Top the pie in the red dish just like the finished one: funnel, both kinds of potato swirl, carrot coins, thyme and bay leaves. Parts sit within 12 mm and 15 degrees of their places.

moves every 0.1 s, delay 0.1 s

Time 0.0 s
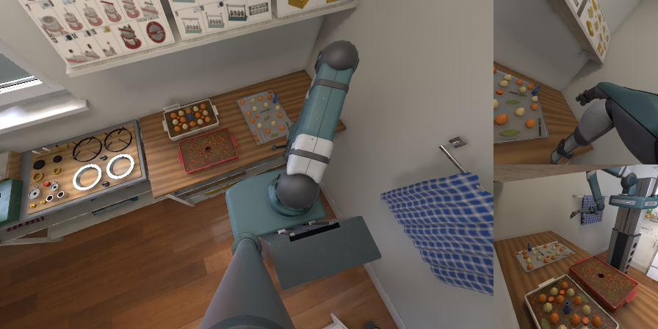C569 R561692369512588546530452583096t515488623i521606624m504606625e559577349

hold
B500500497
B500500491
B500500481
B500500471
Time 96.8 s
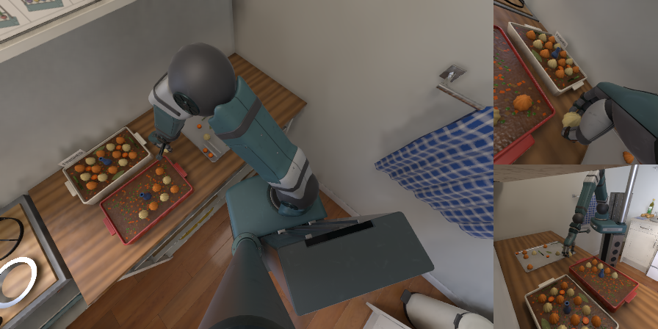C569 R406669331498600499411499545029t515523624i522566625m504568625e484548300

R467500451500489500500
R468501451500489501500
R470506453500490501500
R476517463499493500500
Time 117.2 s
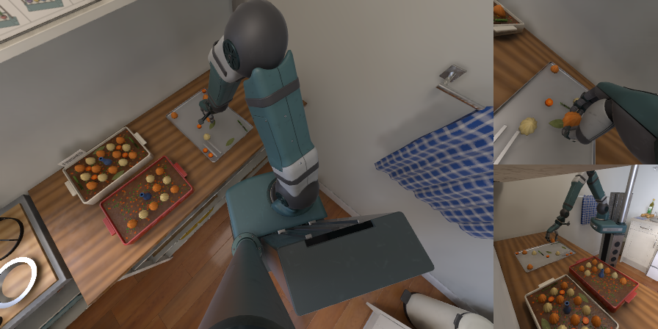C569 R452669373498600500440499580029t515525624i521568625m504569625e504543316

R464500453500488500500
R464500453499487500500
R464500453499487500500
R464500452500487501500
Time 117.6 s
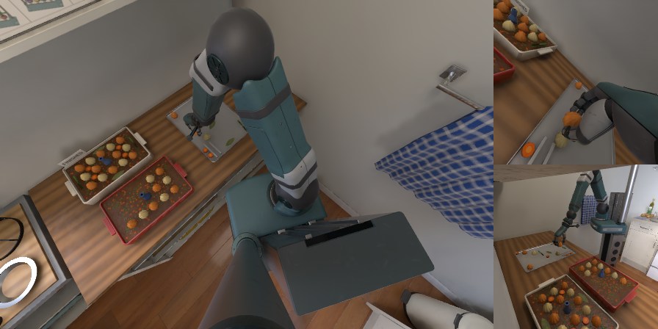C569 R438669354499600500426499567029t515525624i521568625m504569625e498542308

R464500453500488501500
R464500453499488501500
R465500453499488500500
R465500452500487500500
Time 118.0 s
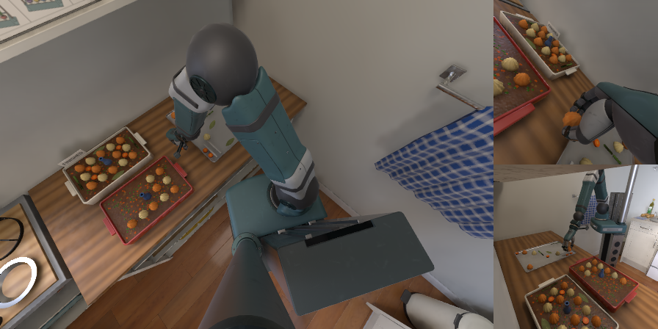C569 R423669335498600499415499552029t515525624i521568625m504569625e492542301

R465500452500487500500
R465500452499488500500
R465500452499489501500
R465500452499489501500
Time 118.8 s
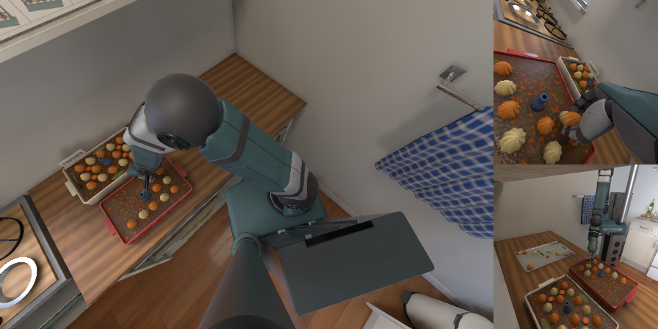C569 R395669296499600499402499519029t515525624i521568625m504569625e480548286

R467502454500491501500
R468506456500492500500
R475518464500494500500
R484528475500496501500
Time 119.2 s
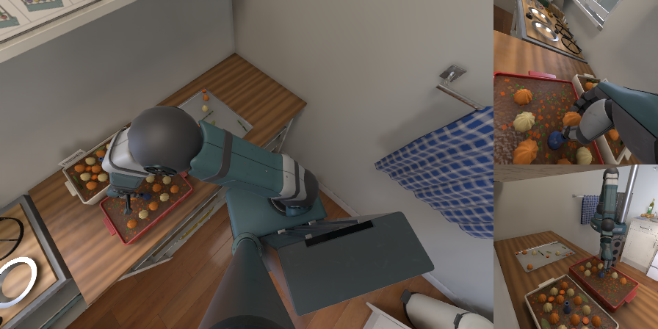C569 R381671277499600498400499506029t515525624i521568625m504569625e472554278

R492529487500498501500
R497524495
R500518499t500512497i500493498m500494498
R500513500t500508498i500496499m500496499
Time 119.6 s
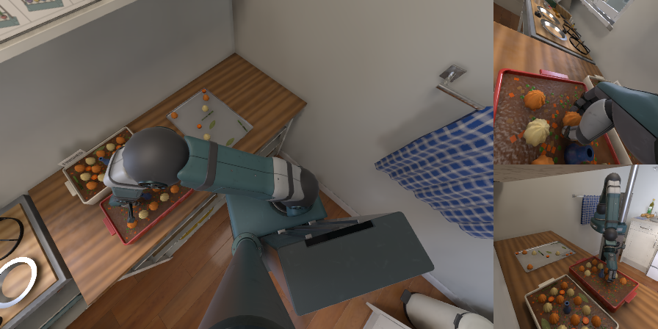C569 R378683272499600498400499503029t515525624i521568625m504569625e465563275

R501508500t500503500i500499500m500499500
Rt500499500i500501500m500501500
Rt500497500i500503500m500503500
Rt500497500i500504500m500504500
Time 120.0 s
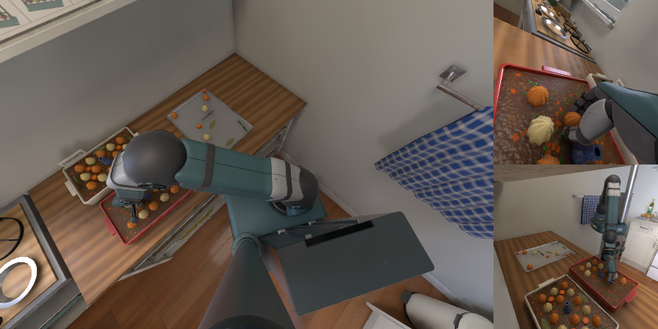C569 R378686272499600498400499504032t515523625i521569625m504570626e463565275

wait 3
Ri500501500
hold
hold
R500489500
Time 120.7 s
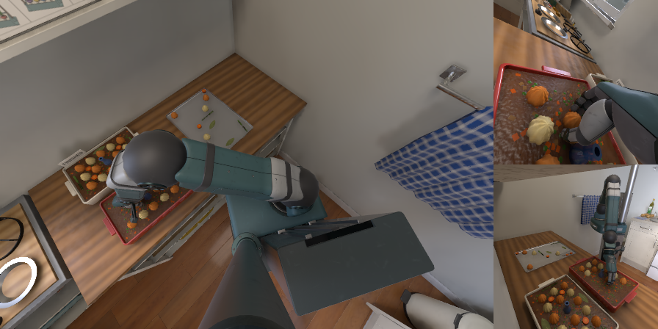C569 R378685272499600498400499504039t515520625i521574625m504574626e463565275

R500477502
R503466509500502500500
R508463519500504500500t500499500
R513472532500506500500
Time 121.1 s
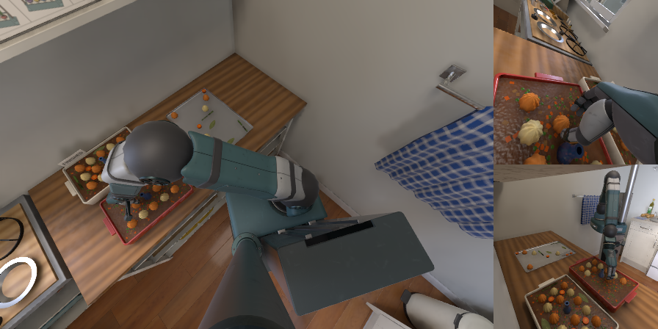C569 R379675275498600498400498506039t515520625i521574625m504574626e467560276

R517486543500508500500i500501500m500501500
R519496549500509499500
R519499550500510499500
R520500551500510500500
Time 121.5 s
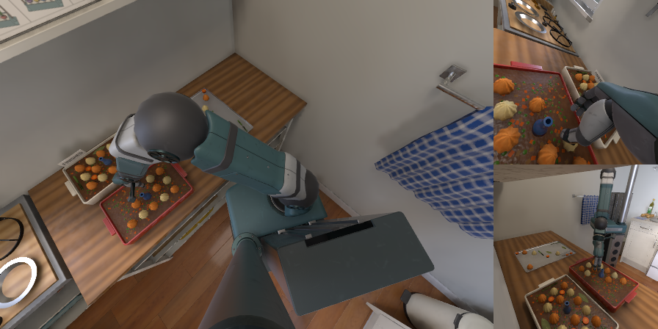C569 R386669293498600498402499518040t515519625i521574625m504575626e474552283

R520500552500510500500t500499500
R520500552500510500500
R520500552500510500500
R520499552500510500500
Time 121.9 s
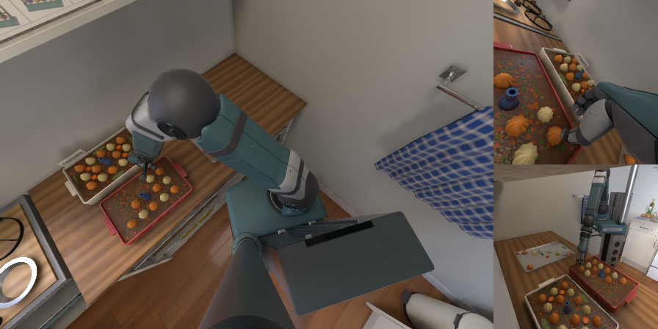C569 R394669314498600498406498533041t515519625i521575625m504575626e478550291

R521500552500510499500
R521500552500510499500
R521500552500510500500t500499500i500501500m500501500
R521500552501510500500
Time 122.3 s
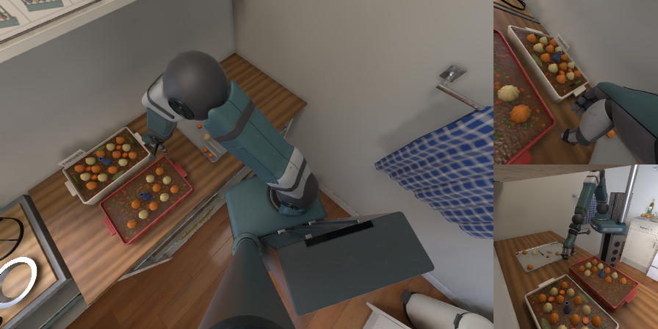C569 R402669335498600498412499547041t515519625i521575625m504575626e481550300

R521500552501510500500i500501500
R521500552500510500500
R521500552500510500500i500501500m500501499
R521500552500510500500
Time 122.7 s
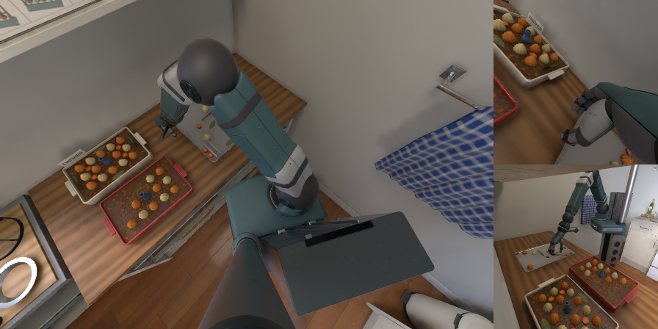C569 R410669357498600499420499560043t515518624i521576625m504576626e485551308

R521500552501510500500t500499500
R521500551501509500500
R521500551501509500500
R521499551500509500500
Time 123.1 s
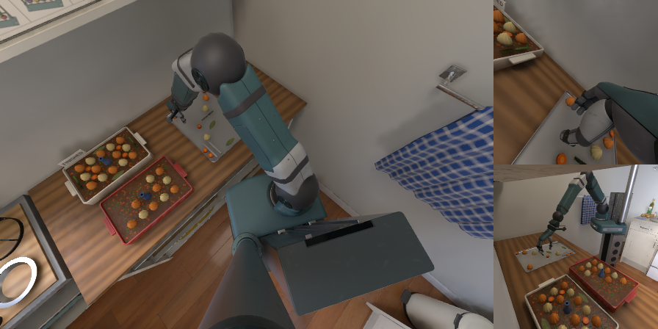C569 R419669379498600499429499570044t515517624i521576625m504576625e488554317

R522500551500509500500t500499500i500501500m500501500
R521500551501508500500
R521500551501508500500
R521500551500508500500
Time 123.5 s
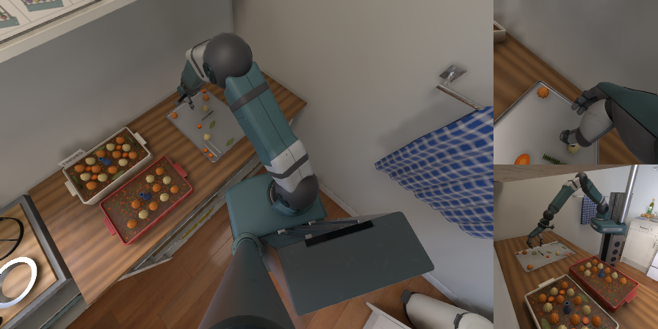C569 R427669400498600500439499579046t515517624i521577625m504577625e491560327

R522500550501508500500
R521502549501507500500
R520505547501506500500
R515514537501505500500
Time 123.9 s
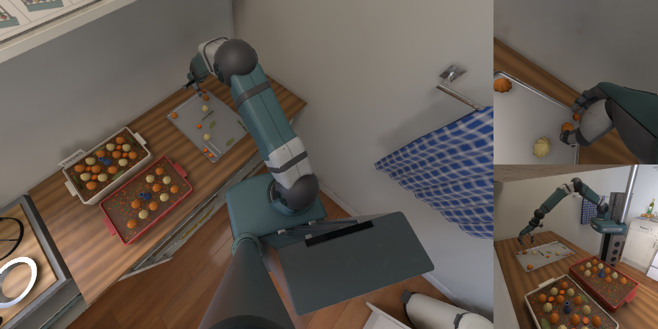C569 R435670421498600500448499585046t515517624i521577625m504577625e494568336

R511521524501503500500
R506521511501502500500
R502516504
R501509501
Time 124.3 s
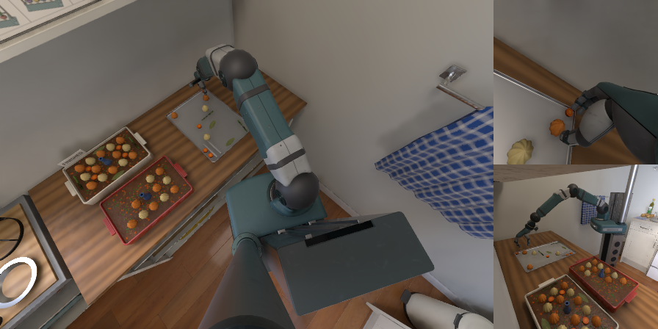C569 R439678430498600500451499587046t515516624i521577625m504577625e495578342

hold
R501501499500500500500
R500500499
hold
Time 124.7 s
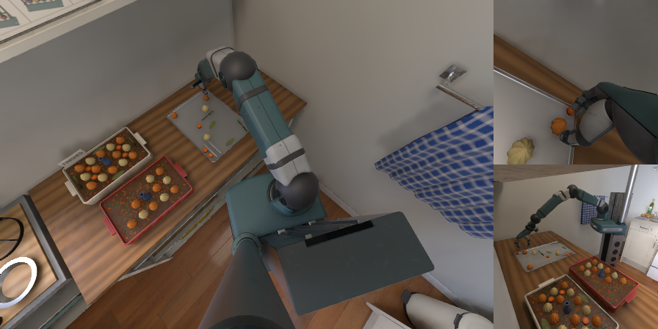C569 R439679430498600500451499587046t515516624i521577625m504577625e495579343

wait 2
R500507500
R500516500
R500522500
R499522500
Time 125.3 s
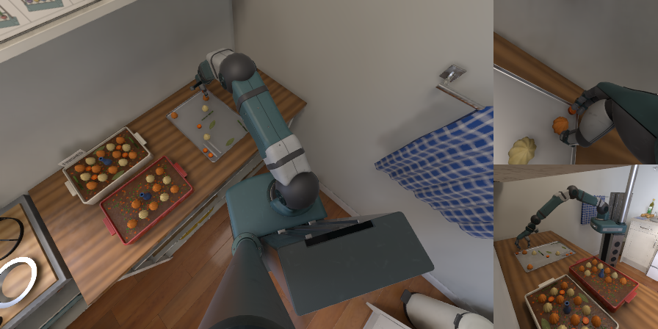C569 R439683430498600500451499587046t515516624i521577625m504577625e495582344

R499519500
R500514500t500506500i500495500m501496500
R500512500
R500509500i500495500m500496500
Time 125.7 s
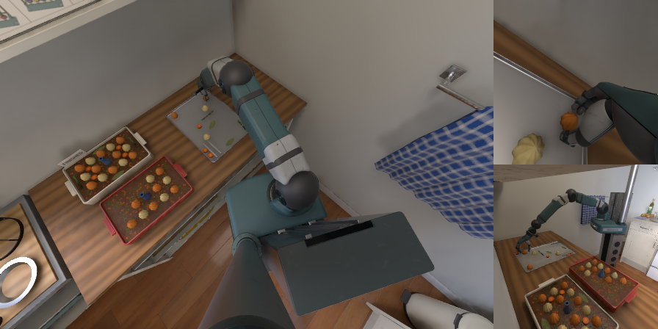C569 R439691430498600500451499587044t515518625i521576625m504577625e494587345

R500506500t500505500i500496500m500496500
R500501500t500504500i500496500m500496500
Rt500505500i500496500m500496500
Rt500501499i500495500m500496500
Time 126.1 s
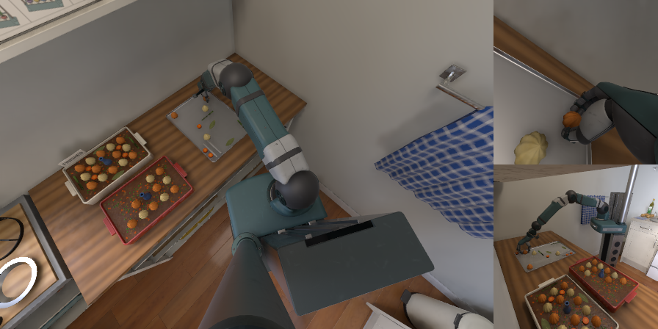C569 R439693430498600500451499587033t515523625i521570625m504571625e493589346

Rt501504499i500499500m499500500
R500500500t501511498i500496499m500499500
R500494500t502517496i499493498m500497499
R500486500t501517496i499491497m501496498
R500479500t501511497i499493498
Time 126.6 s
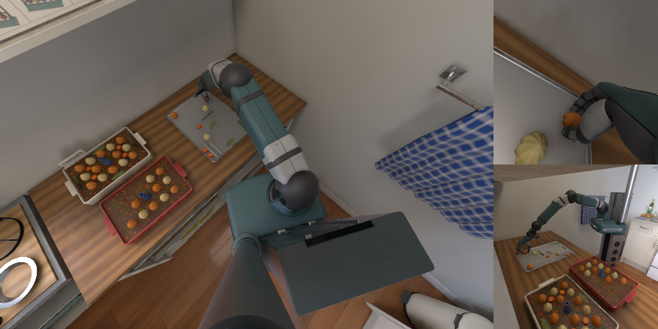C569 R439692430498600500451499587029t515525624i521569625m504570625e493588345

R501478500t501510498m500495499
R500481500
R500486500
R500492500
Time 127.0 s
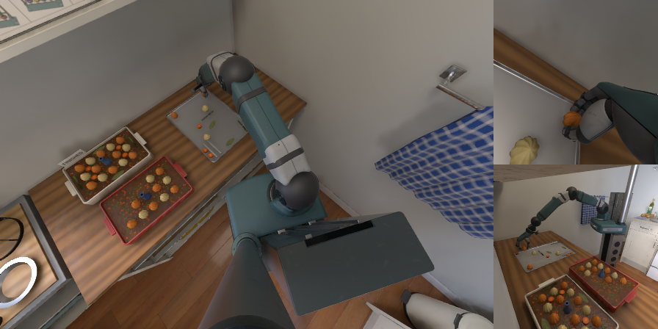C569 R439684430498600500451498587029t515525624i521568625m504570625e494582344

hold
hold
hold
hold
R500489500
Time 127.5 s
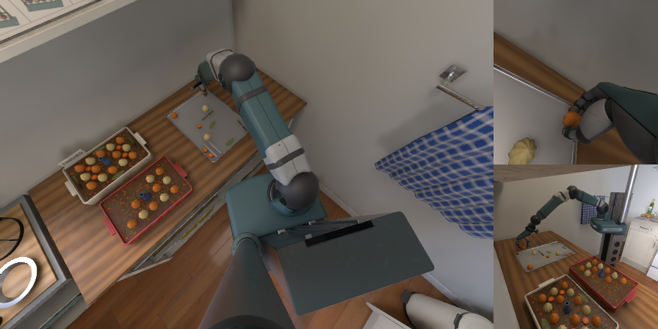C569 R439682430498600500451499587029t515525624i521568625m504570625e495581343

R499478497t500511498
R494471486500498500500
R487471473500496500500
R482481461500494500500
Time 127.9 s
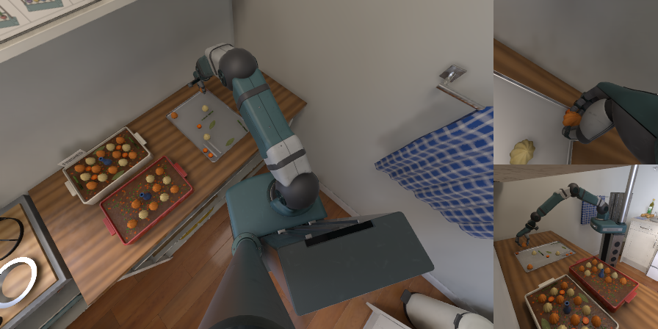C569 R438674428498600500450499587029t515525624i521568625m504570625e495575340

R479493454500493500500t500513497i500492498m501495498
R477499451499492500500
R477500450499492500500t500514496i500491498
R477499450499492500500t501516496m500494498
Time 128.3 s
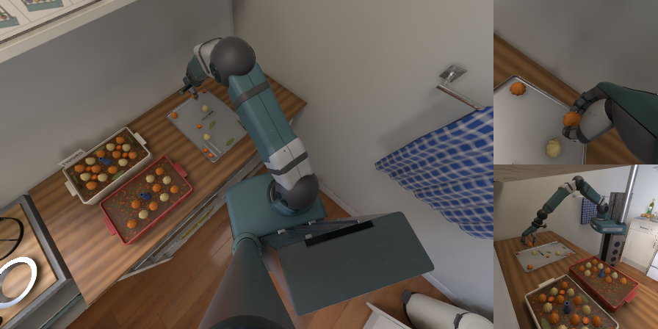C569 R429669409497600501442498581029t514525624i521568625m504570625e493564331

R477500450499491500500
R476500450500491500500i499491498
R476500450500491500500
R476500450499491500500
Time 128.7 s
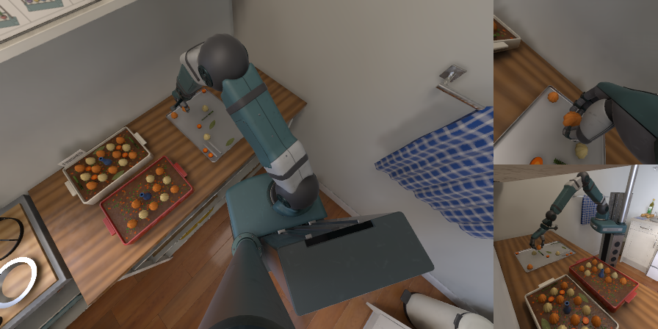C569 R420669388498600500432498573028t514525624i521568625m504570625e489558323

R476500450499491500500
R476499449499490500500
R477499449500490500500
R477500449500490500500
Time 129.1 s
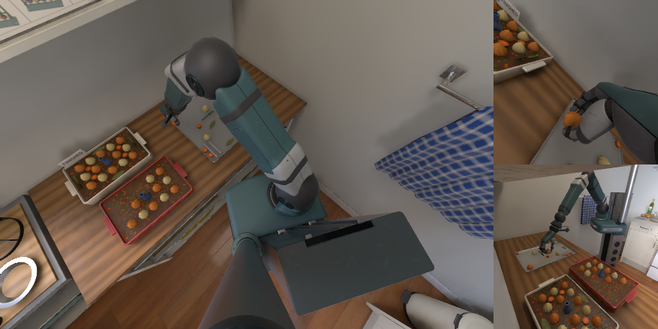C569 R410669367498600500423498563028t514525624i521568625m504570625e485554314

R476500449499490500500
R476500449499490500500
R477500449499490500500
R477500449500490500500
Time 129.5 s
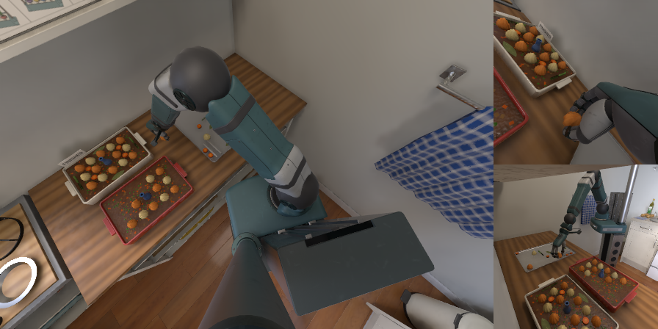C569 R401669346498600499414499551028t514525624i521568625m504570625e481553305

R477500449500490500500
R477500449500490500500
R477500448499490500500
R477500448499490500500
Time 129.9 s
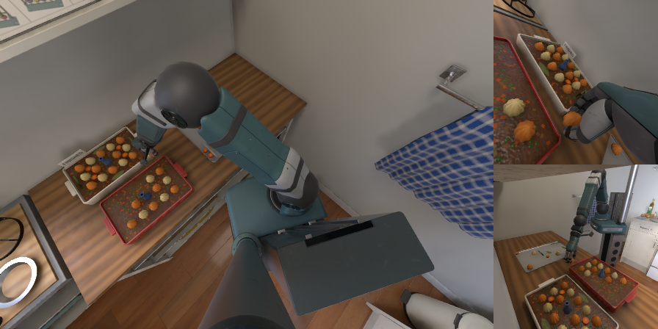C569 R391669325498600499407499537028t514525624i521568625m504570625e477553297

R477500449500490501500
R477503450500490501500
R479508453500491500500
R485519464499494500500
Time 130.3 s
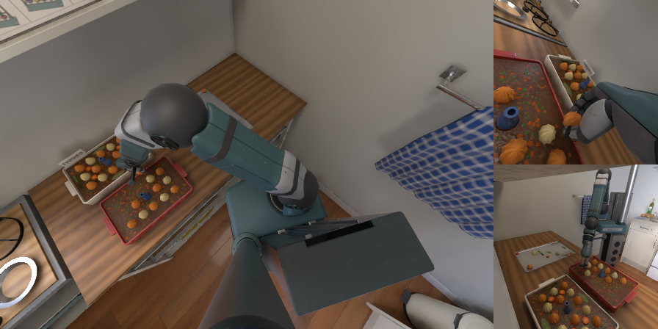C569 R382670304498600499403498523028t514525624i521568625m504570625e472555288

R490527476499496501500
R495528488
R499523495500499500500
R500517498
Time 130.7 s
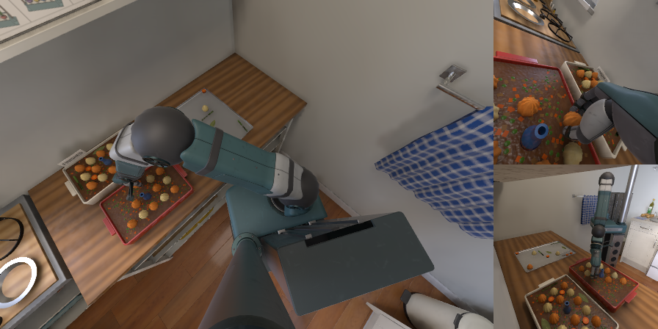C569 R377680293498600498401499517028t514525624i521568625m504570625e466562284

R500513500t502512497i500493498m501495498
R500507500t501504499i500498499m500498499
R501502500t500499500i500501500m500501500
Rt500497500i500503500m500503500
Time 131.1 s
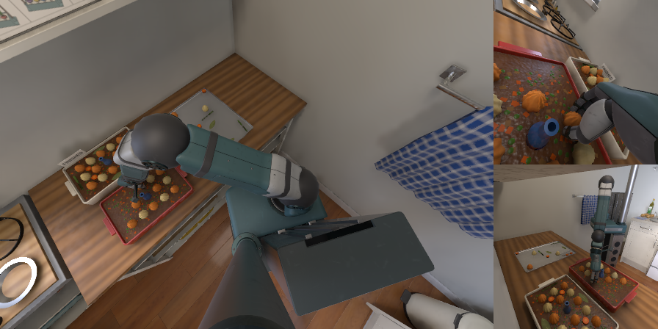C569 R377686293499600498401499516029t514525624i521568625m504570625e463566285

Rt500496500i500504500m500505500
hold
Rm500501500
Ri500502500
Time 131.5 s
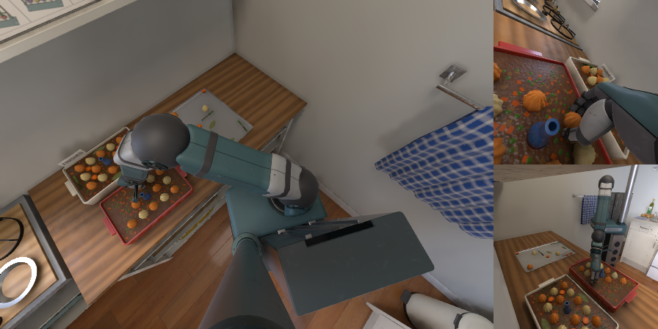C569 R377685292498600498401499516038t514521624i521572625m504575625e463566285

hold
Rt501499500
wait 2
R500489500
R501477502
R505467509500502500500
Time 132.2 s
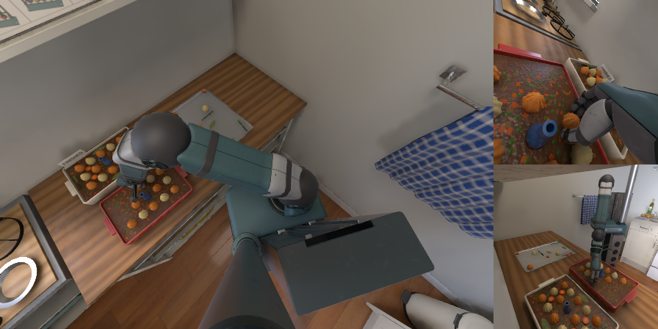C569 R377682293498600498401499516039t515520624i522574625m504574625e464565285

R509464518500504500500
R516472530500506500500
R522485540500508500500i500501500m500501500
R524495546500509500500
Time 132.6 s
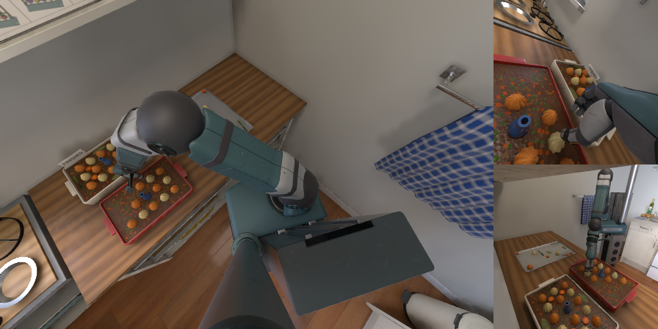C569 R382670302498600498403498523039t515520624i522574625m504574625e472556287

R524499548500510499500t500499500
R525500549500510499500
R526500549500510500500
R526500549501510500500
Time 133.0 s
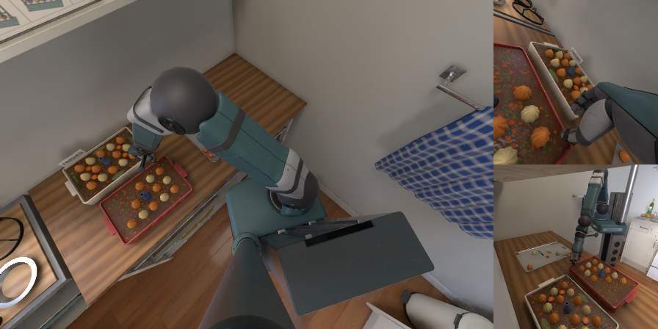C569 R392669322498600498407499537041t515519624i522575625m504575625e477552295

R526500549500510500500t500499500i500501500m500501500
R525500549500510500500
R526500549500510500500t500499500
R526500549500510499500
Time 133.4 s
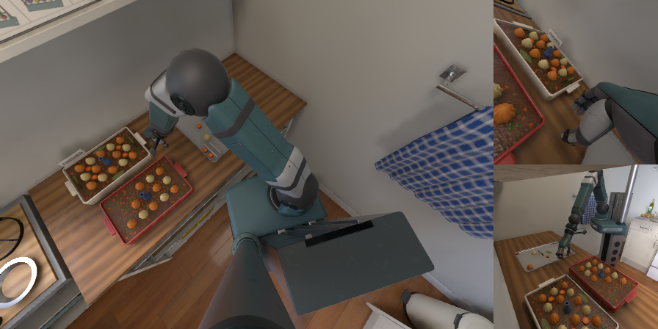C569 R403669342497600499414498551042t515518624i522576625m504576625e482551303

R526500549500510499500t500499500
R526500549501510500500
R527500550501510500500i500501500m500501500
R527499549500510500500
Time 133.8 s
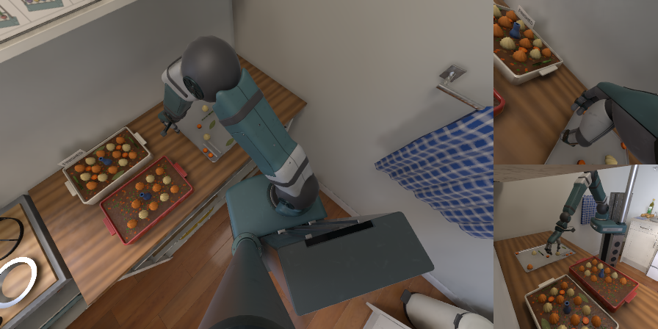C569 R413669363497600499422499563043t515518624i522576625m504576625e486552311

R526499549500510500500t500499500
R526500549501509500500
R527501548501509500500m500501500
R527500548500509500500
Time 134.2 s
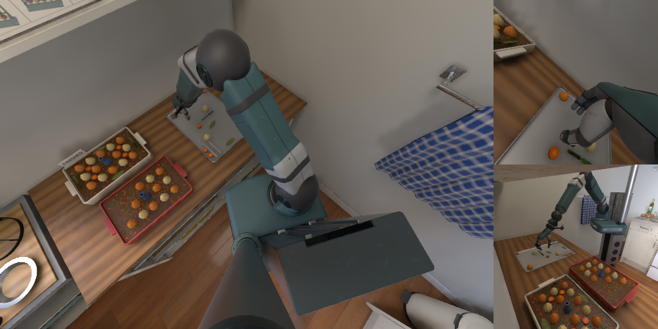C569 R424669383498600500432499574045t515517624i522577625m504577625e490554319

R526500548500509500500t500499500i500501500
R526502547501508500500
R525506544501507500500
R519513535500506500500
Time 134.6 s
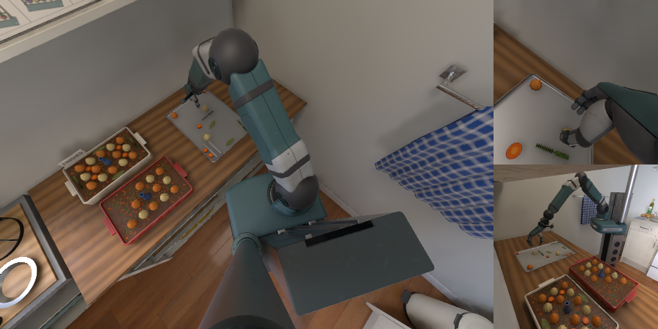C569 R434670403498600500442499582046t515516624i522577625m504578625e494559328

R513521523500504500500
R508521512
R504516504
R502509501
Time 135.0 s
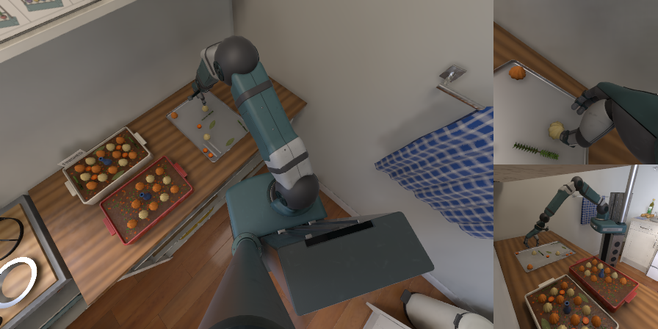C569 R439678411498600500446499584046t515516624i522577625m504578625e495566334

hold
R500500500
hold
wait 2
R500508500
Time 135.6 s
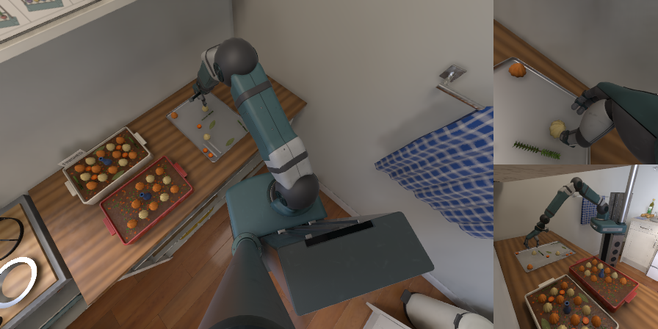C569 R439679411498600500446499584046t515516624i522577625m504578625e495567335

R500516499
R500522499
R500522500
R500519500
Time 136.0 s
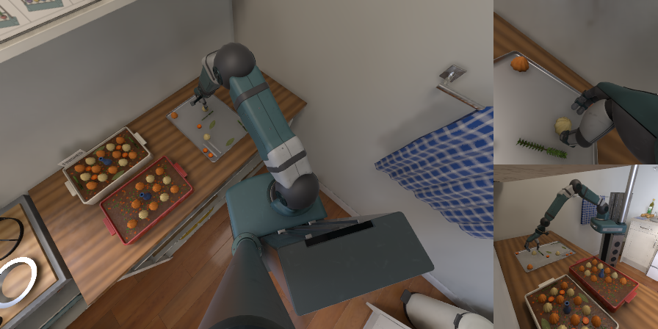C569 R439686411498600500446499584046t515516624i522577625m504578625e493571337

R500514500t500505500i499496500m500496500
R501512499
R501509499t500505500i500496500m500496500
R500505500t500504500i500496500m500496500
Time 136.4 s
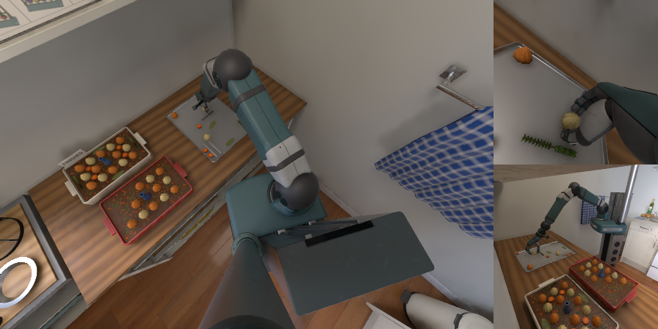C569 R439693411498600500446499584039t515520624i521574625m504574625e492575339

Rt500504500i500496500m500496500
R500501500t500504500i500496500m500496500
Rt500505500i500496500m500496500
Rt500501500i500501500m500501500
R500500500t501506499i500498500m500499500
